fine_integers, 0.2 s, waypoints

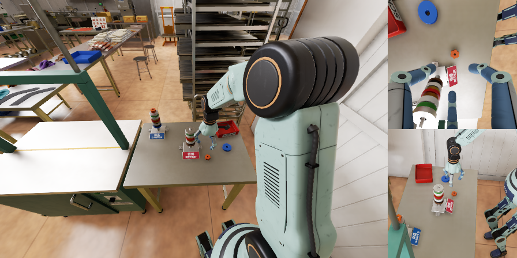R 438 -42 159, 0 0 -100, -60 80 0, 72, tips 0 -44 146, 38 22 146, -38 22 146. Base. Camera 49 182 718, 65 -24 -72, -35 -94 0
43765,-4219,15944,9839,-29803,-22,7205,0,-4405,14627,3809,2188,14633,-3837,2172,14645,0,0,0

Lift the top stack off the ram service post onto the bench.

45827,-2961,20245,7454,-30418,-111,7205,0,-4380,14631,3841,2261,14665,-3890,2231,14695,-3,1,0
